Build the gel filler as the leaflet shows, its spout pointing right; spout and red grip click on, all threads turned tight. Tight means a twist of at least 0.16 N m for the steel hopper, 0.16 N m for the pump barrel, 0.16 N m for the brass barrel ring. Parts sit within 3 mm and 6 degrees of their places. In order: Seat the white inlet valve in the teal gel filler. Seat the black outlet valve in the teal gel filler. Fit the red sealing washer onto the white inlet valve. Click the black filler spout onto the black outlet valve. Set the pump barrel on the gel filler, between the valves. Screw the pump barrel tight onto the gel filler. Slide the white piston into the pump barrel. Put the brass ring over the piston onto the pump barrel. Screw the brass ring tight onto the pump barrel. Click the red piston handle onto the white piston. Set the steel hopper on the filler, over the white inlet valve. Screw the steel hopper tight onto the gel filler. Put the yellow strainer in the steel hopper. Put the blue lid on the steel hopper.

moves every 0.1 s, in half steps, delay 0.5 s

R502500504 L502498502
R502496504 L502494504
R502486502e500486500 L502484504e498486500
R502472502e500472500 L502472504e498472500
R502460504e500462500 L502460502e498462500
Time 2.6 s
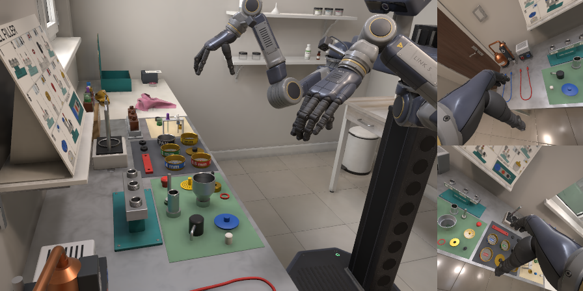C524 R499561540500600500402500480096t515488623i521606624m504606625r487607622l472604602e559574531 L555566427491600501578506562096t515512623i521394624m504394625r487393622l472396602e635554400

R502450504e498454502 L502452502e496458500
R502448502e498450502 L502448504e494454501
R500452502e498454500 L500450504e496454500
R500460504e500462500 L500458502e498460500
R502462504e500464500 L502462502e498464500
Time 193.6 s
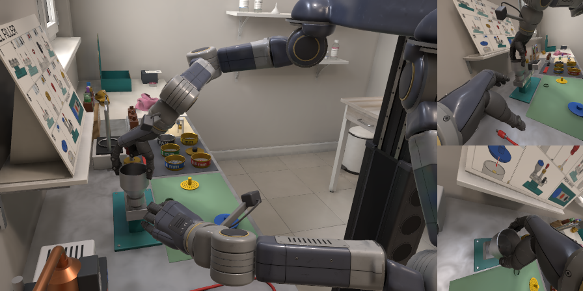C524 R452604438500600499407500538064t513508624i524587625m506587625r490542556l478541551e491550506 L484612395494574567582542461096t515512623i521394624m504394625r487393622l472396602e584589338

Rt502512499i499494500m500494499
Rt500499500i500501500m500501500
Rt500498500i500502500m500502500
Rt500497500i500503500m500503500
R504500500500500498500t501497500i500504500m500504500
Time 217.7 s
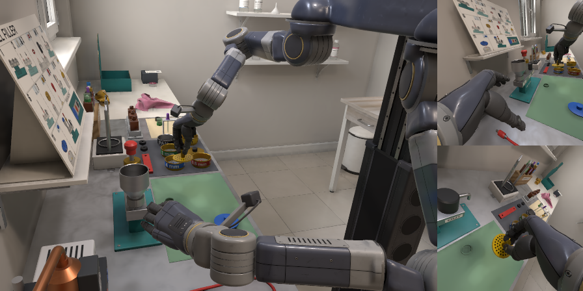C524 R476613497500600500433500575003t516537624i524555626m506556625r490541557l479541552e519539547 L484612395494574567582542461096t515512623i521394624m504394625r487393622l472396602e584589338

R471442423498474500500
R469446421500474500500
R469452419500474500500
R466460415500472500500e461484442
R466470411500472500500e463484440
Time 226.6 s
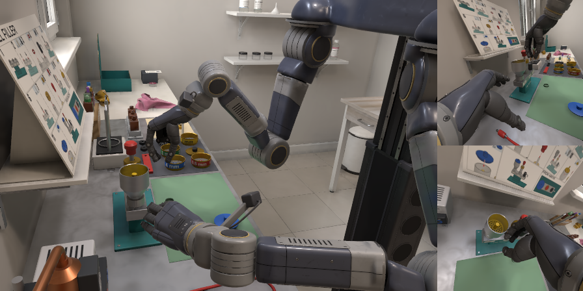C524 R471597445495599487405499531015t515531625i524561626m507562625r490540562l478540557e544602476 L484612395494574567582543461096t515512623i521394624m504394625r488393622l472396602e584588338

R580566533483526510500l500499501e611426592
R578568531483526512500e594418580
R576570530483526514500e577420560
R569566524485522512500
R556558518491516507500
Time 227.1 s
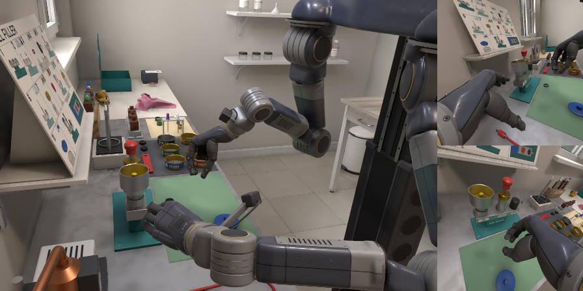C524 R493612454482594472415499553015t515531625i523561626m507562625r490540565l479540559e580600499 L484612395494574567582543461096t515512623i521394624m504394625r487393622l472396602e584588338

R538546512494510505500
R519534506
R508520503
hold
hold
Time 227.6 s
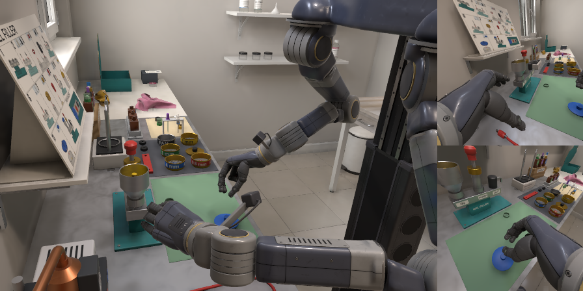C524 R513631462464587465430500571015t515531625i523561626m507562625r490540566l479539560e604580518 L484612395494574567582542461096t515512623i521394624m504394625r488393622l472396602e583588338

hold
Rt500498500i500504501m500499499
Rt499487502i499516503m499489490
Rt500472502i496532502m499482473
Rt500463499i496537498m499483458
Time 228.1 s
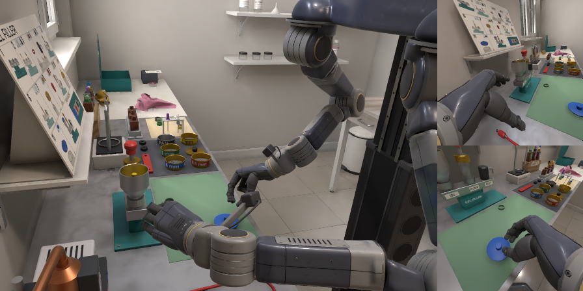C524 R518639463461585464433500574015t515531625i523561626m507562625r490540566l479539560e607577518 L484612395494574567582542461096t515512623i521394624m504394625r487393622l472396602e583588338

Rt501469496i493528495m501494466
Rm501499481
Rm501499493
Rt500497499m500500495
Rt500503501i500499501m500501495
R498506498t500514501i500490501
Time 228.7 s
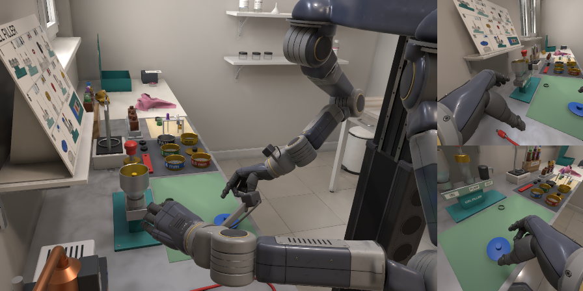C524 R518638463461585464433500574054t515500626i520597627m505542590r490540566l479539560e607577518 L484612395494574567582542461096t515512623i521394624m504394625r487393622l472396602e583588338

R493514495t500516501i500489501
R487524491i500485501
R483532488t500511500i500486501
R485532488t500513500i500487500
R489528489t500507500i500489500
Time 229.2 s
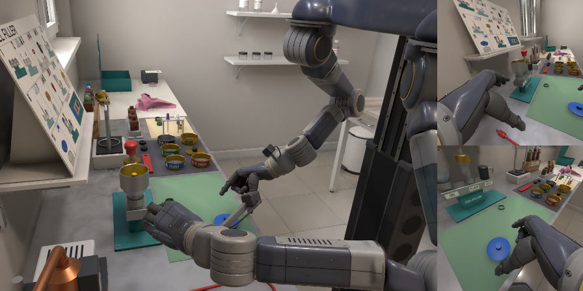C524 R518639463461585464433500574069t515490624i516604624m506543575r490540566l479539560e607577518 L484612395494574567582542461096t515512623i521394624m504394625r487393622l472396602e583588338

R491522491t500505500i500496500
R493516495t500503500i500497500
R498510498
Rt500506499i500491499
Rt501521496i502477495m500500497r500500498l501501498
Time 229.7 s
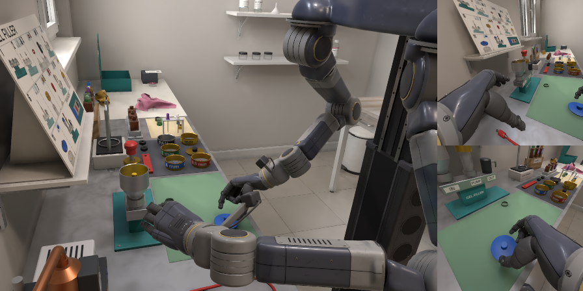C524 R514646460461585465433500574035t515512625i516582626m506544574r490540566l479539560e604582514 L484612395494574567582542461096t515512623i521394624m504394625r487393622l472396602e583588338

Rt499500500i500501500m500500499r500500499l500500499
Rt500497501i499503501m500500501r500500501l500500501
Rt499498502i498503502l500500501
Rt500503500i499497500
Rt500505500i500495500
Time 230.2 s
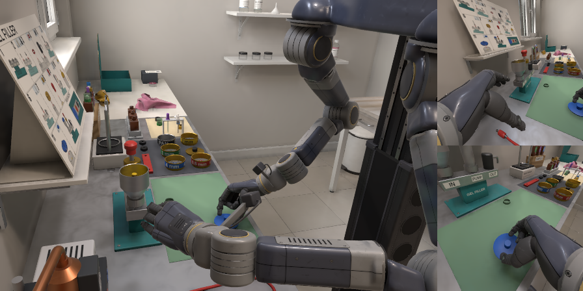C524 R513649459461585464433500574019t515522624i516569624m506544573r490540566l479539559e602585513 L484612395494574567582542461096t515512623i521394624m504394625r487393622l472396602e584588338

Rt500506500i500495500
hold
Rt499504500i500495500
Rt499505500i500495500
Ri500495500
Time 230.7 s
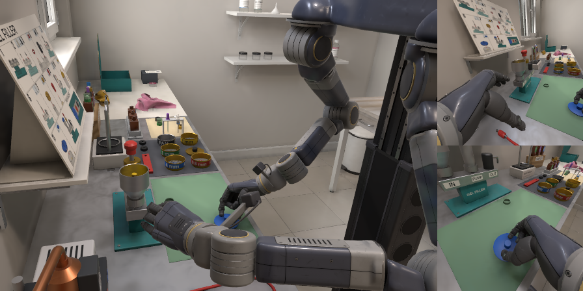C524 R513649459461585464433500574017t515524624i515569625m506543574r490540566l479539560e602585513 L484612395494574567582542461096t515512623i521394624m504394625r487393622l472396602e583588338

Rt500505500i501495500
Rt500505500i500500499
Rt500504499i501495499r500500499
Rt500508497i501491497m500500498r500500497l500500498
Rt500511496i502487496m500500497l501500497
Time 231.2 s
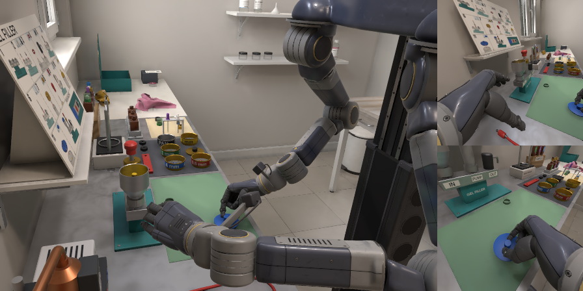C524 R513649459461585464433500574007t515530625i515562626m506543574r490540566l479539560e602585513 L484612395494574567582542461096t515512623i521394624m504394625r487393622l472396602e583588338

Rm500500497r500500497
R502490500t500507498i501493498m500500497r500500497l501501497
R500474500t500505499i501495499m500500497r500500497
R494456499m500500497r500500497l500500498
R488440497500498502500m500500497r500501498l500501498e497498506
R475424493500496502500e490506503
R462416488500492500500e483518492
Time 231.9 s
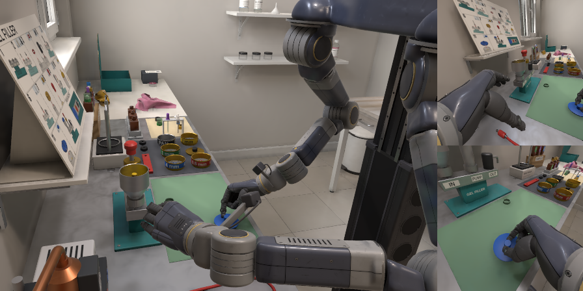C524 R513649459461585465433500574004t515532624i516560625m506544571r490540563l479539557e602585513 L484612395494574567582542461096t515512623i521394624m504394625r488393622l472396602e583588338

R452414485500490500500e472530481
R446416482500490500500r499501500e458540470
R439420481500492500500t501507498i501493498m500500499
R435424481500492500500t501505498i500495498r500501499
R433426479500490502500r500501500
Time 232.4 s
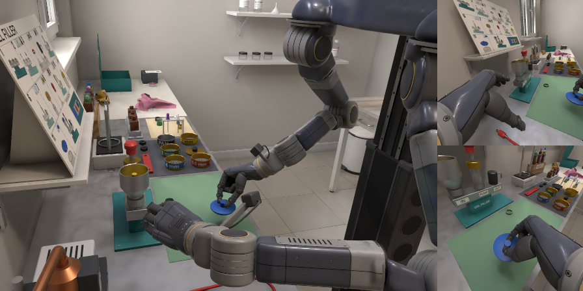C524 R508634457461585464431500573005t515532625i516561626m507544567r490541560l479541554e601584513 L484612395494574567582542461096t515512623i521394624m504394625r487393622l472396602e583588338

R433428477500490502500
R429432478500492500500
R427434478500492500500
R423438477500490500500
R421444475500490502500
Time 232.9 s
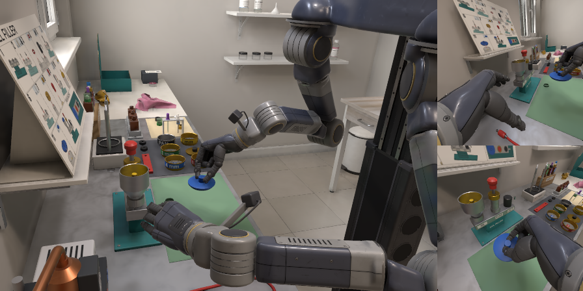C524 R492611452465585460425500566005t515532624i516560625m507544566r490541559l479541553e588596503 L484612395494574567582542461096t515512623i521394624m504394625r487393622l472396602e583588338

R419454475498492502500
R421466475498494500500
R433488479500494500500t501507499i501494499
R450514486500496502500t501508498i501493498r500500499
R471526491t501509498i501492498m500500499r500500498l500500499
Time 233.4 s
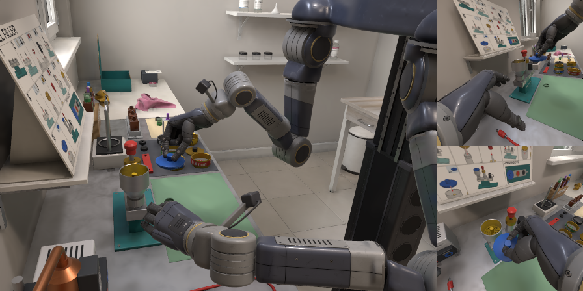C524 R471594445469585457419500559005t515532624i516560625m507544566r490542559l479541553e559604485 L484612395494574567582542461096t515512623i521394624m504394625r488393622l472396602e584588338

R490528497t501510497i501490497m500501498r500501498
R500520500t501507498i501493498r500501498l500500498
Rt501505499i501495499l500500499
Rm500499501r500500501l500500501
Rr500499502
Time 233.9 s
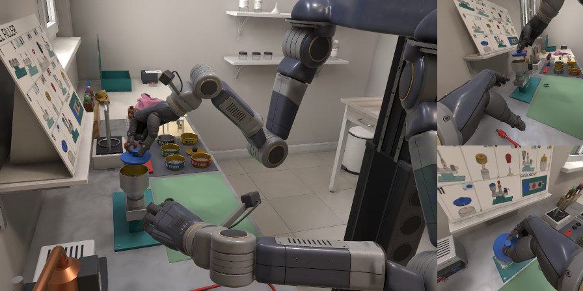C524 R453591439471585456416500555005t515532624i516560625m507544566r490542559l479541553e540601476 L484612395494574567582542461096t515512623i521394624m504394625r487393622l472396602e584588338

Rm500499502
R502504502
R502510502
R502514502
R502512502
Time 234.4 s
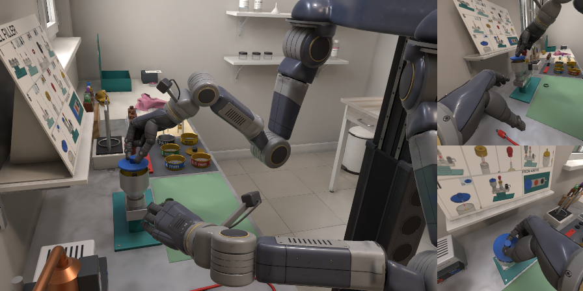C524 R452594438471585456416500555006t516532624i516561626m507544565r490542558l478541552e542602477 L484612395494574567582542461096t515512623i521394624m504394625r487393622l472396602e584588338

R502512502
R502512502
R502508500
hold
Rl501499501
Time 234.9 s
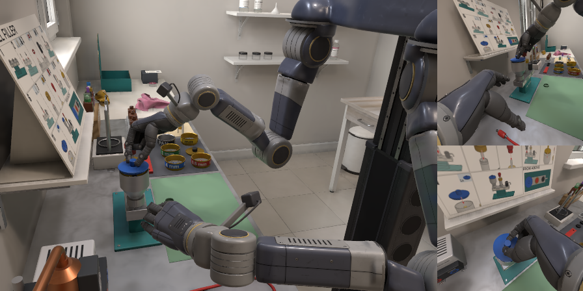C524 R452597438471585456416500555005t516532624i516561626m507544566r490542559l478541553e543602478 L484612395494574567582542461096t515512623i521394624m504394625r487393622l472396602e584588338

Rt501507498i501493497
Rm500501499l501500500
Rt500503499i500497499m500500499l500501499
Rt500499500i500500501m500499500
Rt500498500i500502500m500499501
Rt500496500i500503500
Rt500496500i500504500
Rt499489500i499511500m500500502r500500502l500499502
